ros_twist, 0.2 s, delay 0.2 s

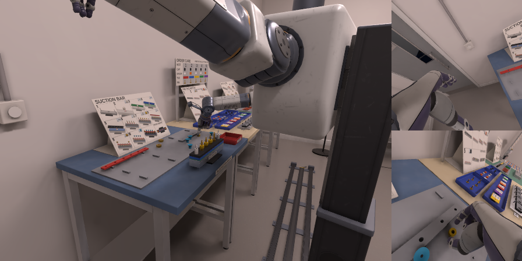R 667 -343 886, 21 13 -97, 53 -85 0, 19, tips 15 23 125, 15 70 126, 7 43 74, -10 41 66, -21 39 59. L 353 353 1378, 0 0 -100, -88 -48 0, 96, tips 15 12 123, 21 -106 124, 4 -106 125, -13 -107 122, -28 -104 102. Base. Camera -115 624 1257, 62 -74 -28, -77 -64 1

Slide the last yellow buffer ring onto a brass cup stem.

right_twist: {linear: {x: 0.002, y: 0.002, z: -0.003}, angular: {x: 0.02, y: -0.01, z: 0.00}}
right_gripper: {position: 0.019}
right_thumb: {thumb_x: 0.000, thumb_y: 0.000, thumb_z: 0.000}
right_index: {index_x: 0.000, index_y: 0.000, index_z: 0.000}
right_middle: {middle_x: 0.000, middle_y: 0.000, middle_z: 0.000}
right_ring: {ring_x: 0.000, ring_y: 0.000, ring_z: 0.000}
right_little: {little_x: 0.000, little_y: 0.000, little_z: 0.000}
left_twist: {linear: {x: 0.000, y: 0.000, z: 0.000}, angular: {x: 0.00, y: 0.00, z: 0.00}}
left_gripper: {position: 0.096}
left_thumb: {thumb_x: 0.000, thumb_y: 0.000, thumb_z: 0.000}
left_index: {index_x: 0.000, index_y: 0.000, index_z: 0.000}
left_middle: {middle_x: 0.000, middle_y: 0.000, middle_z: 0.000}
left_ring: {ring_x: 0.000, ring_y: 0.000, ring_z: 0.000}
left_little: {little_x: 0.000, little_y: 0.000, little_z: 0.000}
cmd_vel: {linear: {x: 0.000, y: 0.000}, angular: {z: 0.00}}
